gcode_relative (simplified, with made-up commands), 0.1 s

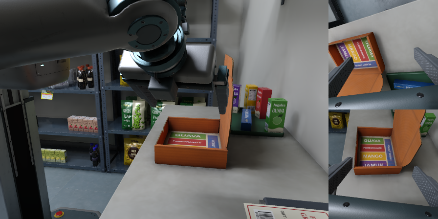R 610 -321 1047, 15 80 -58, 98 -18 0, 128. L 552 108 1068, 8 -34 -94, 15 93 -32, 128. Base. Camera 636 -774 1166, -14 95 -28, 99 15 0

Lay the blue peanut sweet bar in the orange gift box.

T2 G91 G1 X16.7 Y10.8 Z9.2 A3.4 B-4.4 C2.9 S128.0
